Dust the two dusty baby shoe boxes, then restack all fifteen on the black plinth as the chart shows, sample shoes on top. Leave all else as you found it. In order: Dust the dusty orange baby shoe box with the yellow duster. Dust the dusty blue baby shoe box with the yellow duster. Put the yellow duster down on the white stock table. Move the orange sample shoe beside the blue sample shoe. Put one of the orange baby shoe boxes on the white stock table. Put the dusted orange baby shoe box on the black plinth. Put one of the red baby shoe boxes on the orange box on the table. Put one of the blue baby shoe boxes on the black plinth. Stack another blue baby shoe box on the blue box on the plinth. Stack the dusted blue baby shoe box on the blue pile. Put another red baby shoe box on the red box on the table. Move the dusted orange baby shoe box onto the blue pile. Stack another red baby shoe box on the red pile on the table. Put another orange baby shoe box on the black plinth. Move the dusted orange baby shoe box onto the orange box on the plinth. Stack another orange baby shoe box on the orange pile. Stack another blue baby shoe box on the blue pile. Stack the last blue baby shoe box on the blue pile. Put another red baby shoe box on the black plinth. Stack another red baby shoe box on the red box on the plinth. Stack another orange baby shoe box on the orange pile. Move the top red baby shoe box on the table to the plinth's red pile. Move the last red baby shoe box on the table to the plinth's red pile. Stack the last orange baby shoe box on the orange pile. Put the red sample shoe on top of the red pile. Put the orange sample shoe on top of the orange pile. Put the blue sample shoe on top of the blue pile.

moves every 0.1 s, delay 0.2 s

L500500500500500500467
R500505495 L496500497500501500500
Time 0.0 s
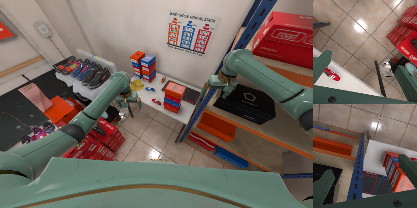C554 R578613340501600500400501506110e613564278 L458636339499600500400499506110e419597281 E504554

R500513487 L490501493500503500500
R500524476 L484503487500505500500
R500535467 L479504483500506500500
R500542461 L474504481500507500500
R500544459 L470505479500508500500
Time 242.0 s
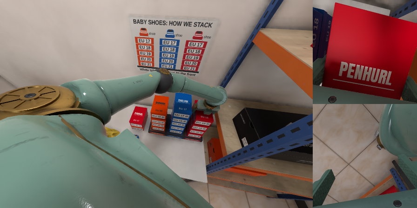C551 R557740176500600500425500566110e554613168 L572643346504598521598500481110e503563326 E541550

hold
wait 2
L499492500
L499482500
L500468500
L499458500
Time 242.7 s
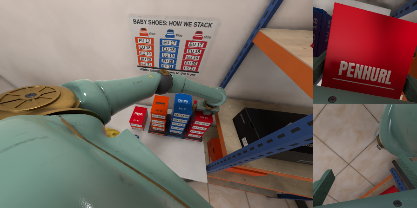C551 R557740176500600500425500566110e553613168 L572641346504598522598500481110e502561328 E541550

L499450500e494469513
L496448500e492467513
L485453502e485469516
L472461503
L459476505
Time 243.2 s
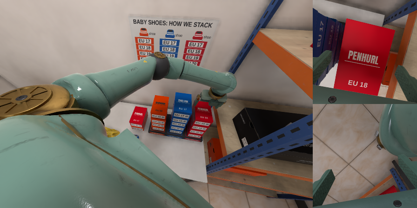C551 R557740176500600500425500566110e553613169 L571617346505597522598499481110e496546335 E541550

L450490506
L445498506
L445500506
L445501506
L445501506
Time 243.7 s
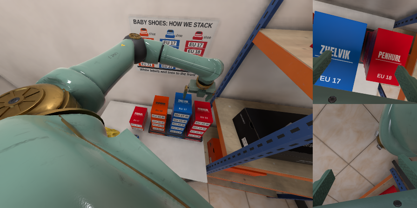C551 R557740176500600500425500566110e554613169 L547609349505597522598499481110e472540346 E541550

L445500506
L445501506
L445502506
L444503506
L446507506
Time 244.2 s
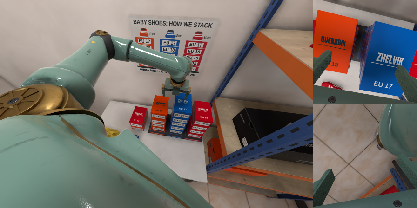C551 R557740176500600500425500566110e554613169 L516609352505597522598499481110e443540347 E541550

L446512506
L448516506
L449520505
L451521505
L453523506
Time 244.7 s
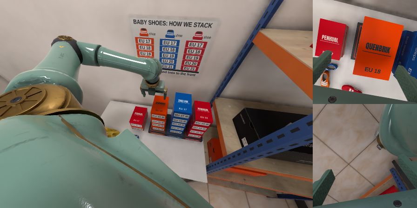C551 R557740176500600500425500566110e554613169 L491614355505597522598500481110e416542338 E541550

L458530505
L466538503
L477545502
L486550501
L491552501
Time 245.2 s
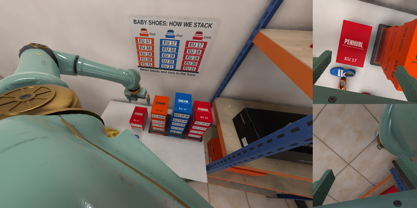C551 R558740176500600500425500566110e554613169 L469631358504598521598500481110e405545330 E541550

L492551501e519515512
L494544500
L496533500
L497519499
hold
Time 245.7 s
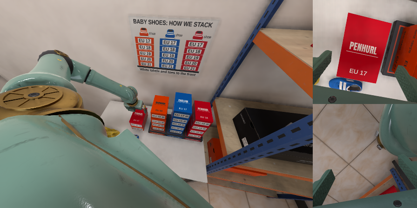C551 R557740176500600500425500566110e554613168 L464658358504598521598500481110e414552335 E541550

L500500500
hold
hold
hold
L500509503
L501521505
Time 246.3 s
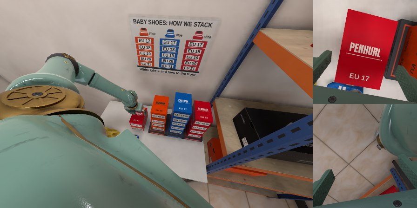C551 R557740176500600500425500566110e554613168 L464659358504598522598500481110e414552335 E541550

L502530506
L502534507
L501529505
L501521503
L500514502
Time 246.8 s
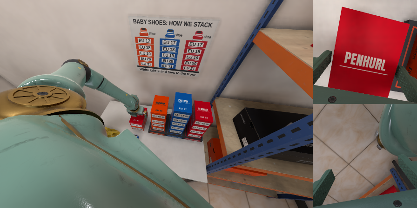C551 R557740176500600500425500566110e554613168 L464675361504598522598500481110e423561338 E541550

L500509502
L500506501
L501504501
hold
L500500500
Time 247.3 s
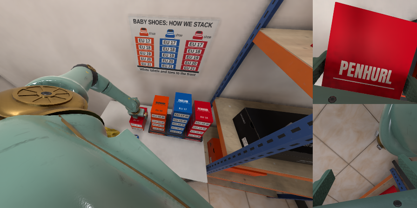C551 R557740176500600500425500566110e554613168 L465680362504598522598500481110e427564338 E541550

L499500499500500500491
hold
L500499500500500500494
hold
hold
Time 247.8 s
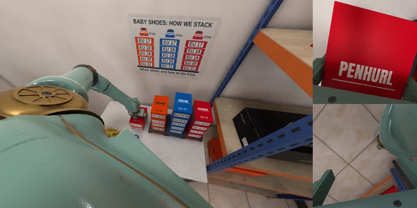C551 R557740176500600500425500566110e554613168 L464680362504598522598500481098e427565338 E541550

L500495500
L500489500
L500484500
L500482500
L500484500
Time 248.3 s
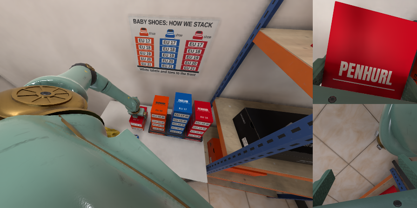C551 R557740176500600500425500566110e554613168 L464676362504598522598500481098e425562338 E541550

L500487500
hold
L500497499
L500499499
hold
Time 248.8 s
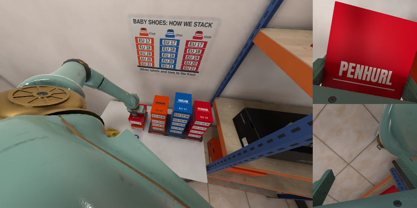C551 R557740176500600500425500566110e554613168 L464671362504598522598500481098e422559338 E541550

L500498500
L501488500
L503475500
L504460499
L505450499
L506445499
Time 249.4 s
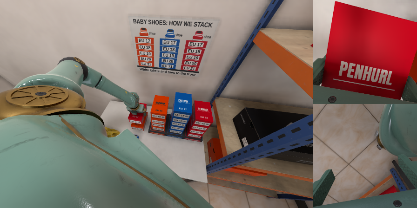C551 R557740176500600500425500566110e554613168 L465663362504598522598500481098e417554336 E541550

L507444499
L507444499
L508446499
L515448498
L524452497
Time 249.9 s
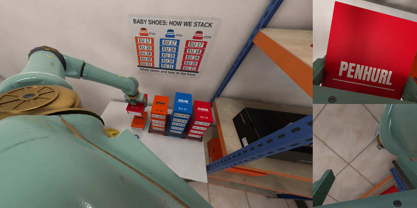C551 R557740176500600500425500566110e554613168 L468634361504597522598500481098e406544331 E541550

L537462495e520493516
L547471493e535493524
L551475492
L551478492
L552481492
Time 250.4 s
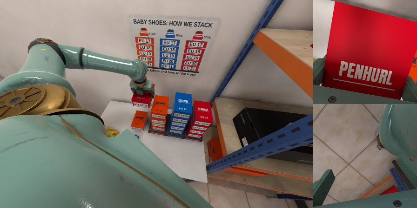C551 R557740176500600500425500566110e554613168 L486614359504598522598500481098e418540339 E541550

L553484491
L554490491
L555495491
L555498491
L555499491
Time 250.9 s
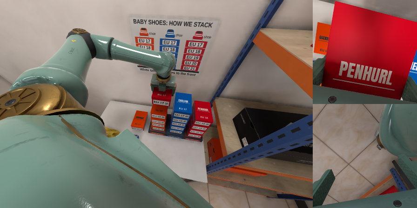C551 R557740176500600500425500566110e554613168 L514606355504598521598500481098e445538347 E541550

L555499491e555497498
Re500500501 L555499491
L556499492
L556500492
L555502492
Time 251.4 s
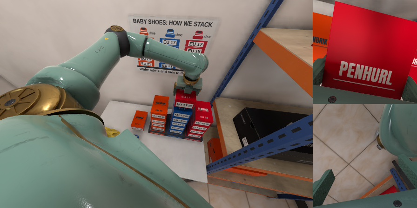C551 R557740176500600500425500566110e553613168 L544606350503598521598501481098e475537345 E541550

L553507491
L541522493
L528537496
L514541499
L504537501
